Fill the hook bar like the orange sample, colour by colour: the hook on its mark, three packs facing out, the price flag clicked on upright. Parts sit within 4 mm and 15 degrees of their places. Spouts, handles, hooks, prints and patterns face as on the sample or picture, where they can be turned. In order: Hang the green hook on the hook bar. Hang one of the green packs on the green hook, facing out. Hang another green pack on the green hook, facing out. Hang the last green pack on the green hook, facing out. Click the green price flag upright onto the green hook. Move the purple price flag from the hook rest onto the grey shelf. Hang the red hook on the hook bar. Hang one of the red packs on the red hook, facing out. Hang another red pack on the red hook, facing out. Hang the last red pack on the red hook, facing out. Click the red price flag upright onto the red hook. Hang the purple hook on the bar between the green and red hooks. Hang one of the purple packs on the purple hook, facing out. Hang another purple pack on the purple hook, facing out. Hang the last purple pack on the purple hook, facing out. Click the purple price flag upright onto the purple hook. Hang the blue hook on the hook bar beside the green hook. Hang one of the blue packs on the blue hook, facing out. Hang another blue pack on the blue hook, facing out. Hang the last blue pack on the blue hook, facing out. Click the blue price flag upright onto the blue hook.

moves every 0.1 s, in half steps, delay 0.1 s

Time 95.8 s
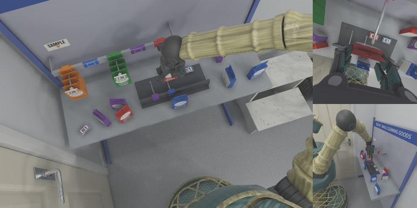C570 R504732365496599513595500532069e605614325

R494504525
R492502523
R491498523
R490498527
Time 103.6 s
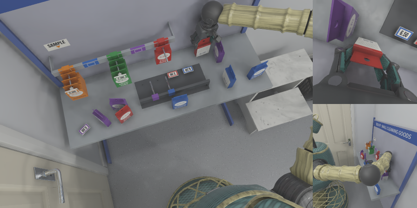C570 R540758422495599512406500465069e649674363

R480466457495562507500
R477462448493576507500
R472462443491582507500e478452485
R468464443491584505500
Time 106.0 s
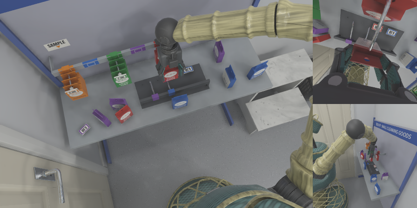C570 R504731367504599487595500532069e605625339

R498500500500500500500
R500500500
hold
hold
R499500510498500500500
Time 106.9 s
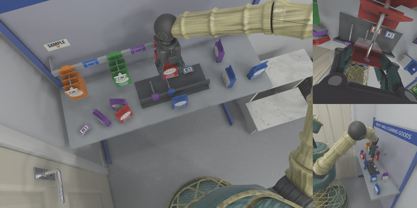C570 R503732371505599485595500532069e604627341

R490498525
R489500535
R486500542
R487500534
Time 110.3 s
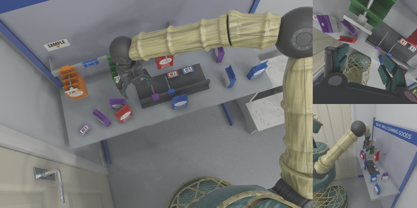C570 R467729346505599490584502555090e577630339

R446568429511484508500
R458554443509486505500
R471538463508488503500
R487520482
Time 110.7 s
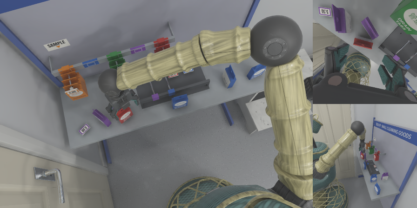C570 R455743331501600498577500564090e563631335

R497506495502498502500
hold
hold
hold
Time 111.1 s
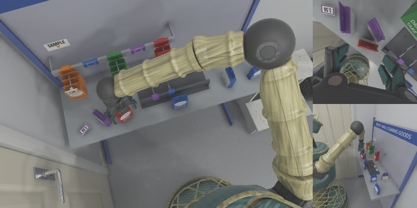C570 R454746329500600500575500566090e560631333

R502518502502500502500e495498495
R503536505
R501548504502502502500
R501552504
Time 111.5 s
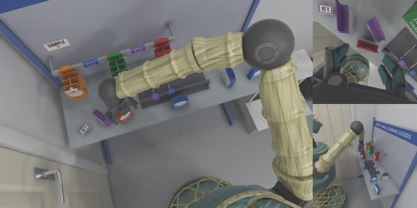C570 R454750329499600501575500566090e559632333

R501550504
R500542500
R500528500
R500510500
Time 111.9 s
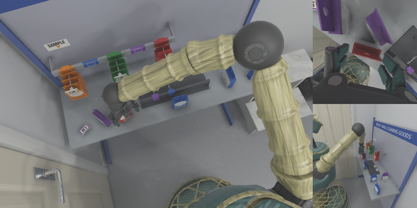C570 R454761330499600501576500566090e555636335

R500502500
R500500500500500500477
hold
hold
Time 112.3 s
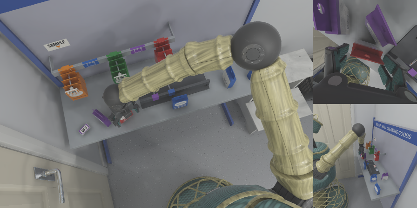C570 R454762330499600501575500566088e554636335

hold
hold
hold
R502480500
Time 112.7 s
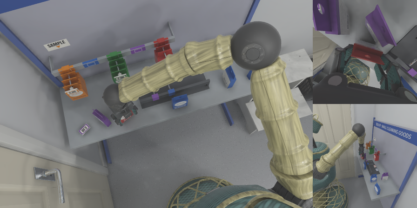C570 R454762330499600501575500566069e555636335

R508458501500502500500
R523434508500508500500
R542420514500514500500e563454485
R564416530498520500500e581450486
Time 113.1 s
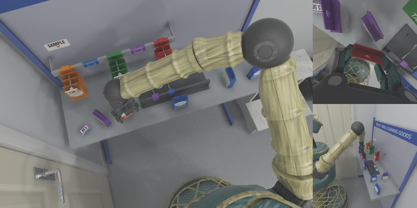C570 R458752332499600501578500562069e560633334

R578424544498526498500
R586442561498528498500
R591462570498528498500
R594476577498524498500
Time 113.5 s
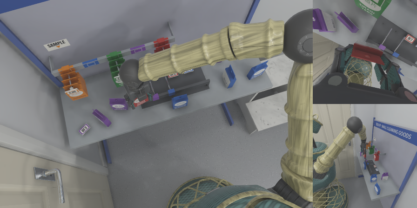C570 R475737342499600500589501546069e579623332

R593482579498520498500
R592486576500516498500e584498508
R584486571500512498500e576498505
R567488554e560500505
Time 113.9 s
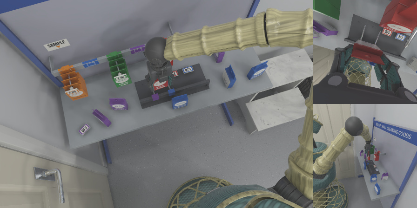C570 R495733359500600500594501533069e599622335

R545494537500502500500
R521498519
hold
hold
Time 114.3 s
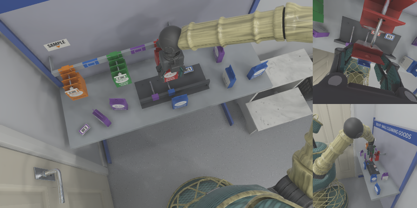C570 R504731366499600499595501531069e609623336

R500500500
hold
R500500500
hold
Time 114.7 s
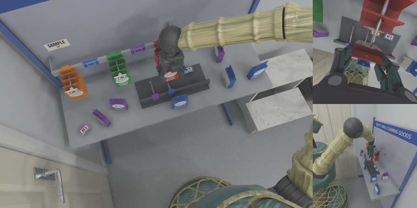C570 R504732366499600499595501532069e609623336

hold
R496500512502500498500
R494500525
R492500529502498500500
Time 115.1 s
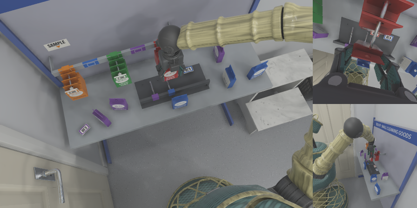C570 R503732368500600500595500532069e608623336

R492502527
R492502525
R491502523
R494502513
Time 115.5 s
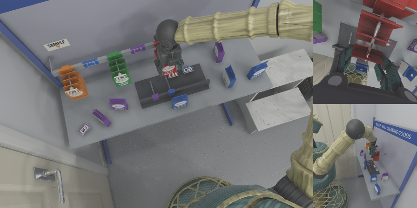C570 R501732374500600501595500532069e607625339

hold
hold
hold
hold
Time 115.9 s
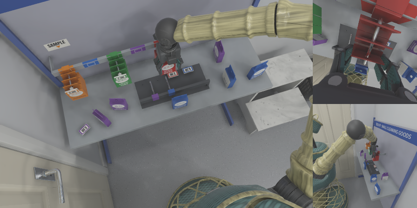C570 R501732375500600501595500532069e606626340

R500500500500500500513
hold
hold
hold
hold
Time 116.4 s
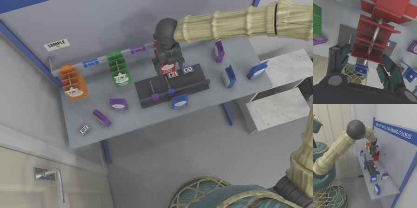C570 R501732375500600501595500532082e606626340

hold
R500478498
R500456498
R503452494
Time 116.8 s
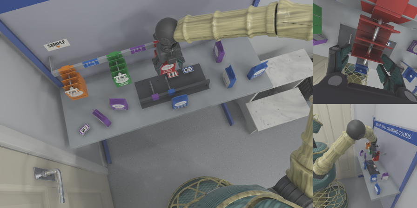C570 R501731375500600501595500532082e606625339

R508462485500496500500
R526476463499482506500
R545494444498468512460e582498490
R558520450499458522460e607516500
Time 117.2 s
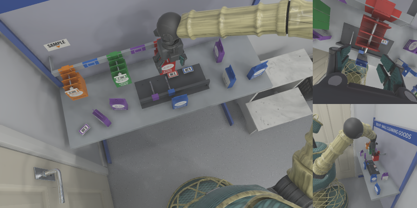C570 R503723371498600501592502538082e613623336

R558544464499450532460e630552525
R550564489501446536471
R541576512504446541500
R528580526508448544500
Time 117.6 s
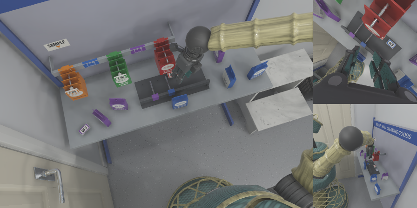C570 R516731363477597497571519568040e639633341

R517578537514448544500
R509574546518448543500
R501566549521452537500
R493556545523456534500
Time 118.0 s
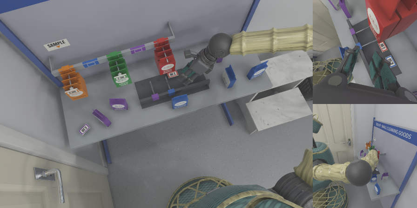C570 R520747370449586490529528591040e662663352

R486550542528458532500
R481546544531460533500
R479544545534460531500
R478538541530464527500
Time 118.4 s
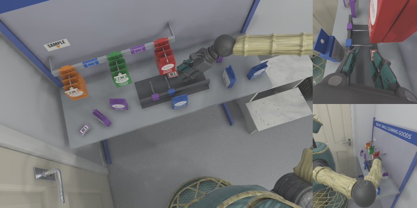C570 R517759380433573487492511599040e669686358

R477530533527470522500
R483518522520482515500
R493508509511492508500
hold
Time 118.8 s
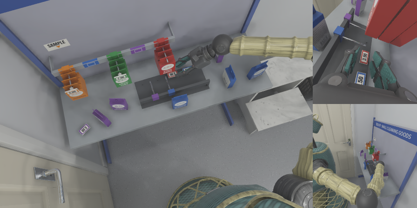C570 R513766388425564485470488595040e669701361

hold
R498502500
hold
hold
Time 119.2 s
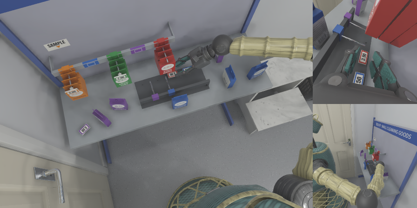C570 R513766388424564485470486594040e669702362

hold
hold
R486510496500498502500
R473520494
R465526493
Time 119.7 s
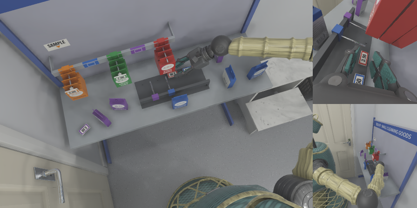C570 R511768387424563484469486594040e668702362

R467522493
R479516493
R490506497
hold
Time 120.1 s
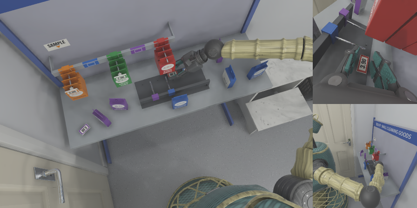C570 R505772386424563484469486594040e662703365

hold
R500500500500500500460
hold
hold
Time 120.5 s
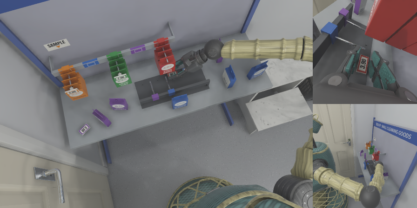C570 R505772386424563484469486594028e662703366

hold
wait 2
R500480498
R500464498
R509466495504500499500
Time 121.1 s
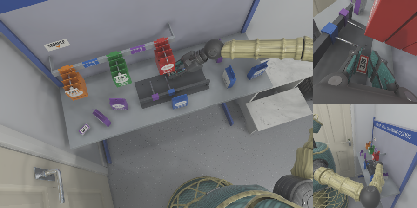C570 R505770386424563484469486594027e662703365

R524478491512498498500
R551478485527492496500
R570472478543488494500
R570464468556484488500
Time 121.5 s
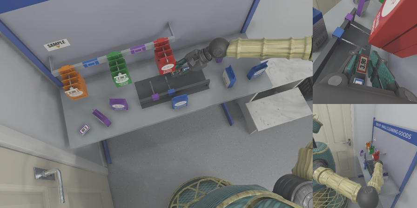C570 R511764385425566489466477591027e668698361

R559460460563480483500
R541456454568476478500
R522452447571474470500
R503452450574474463500
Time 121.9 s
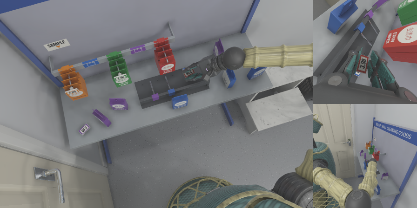C570 R525756376433573511450444566027e680687351

R486456456575474457500
R477462464568478452500e401400515
R474468474562480449500e382402517
R474472482556482448500e368394506
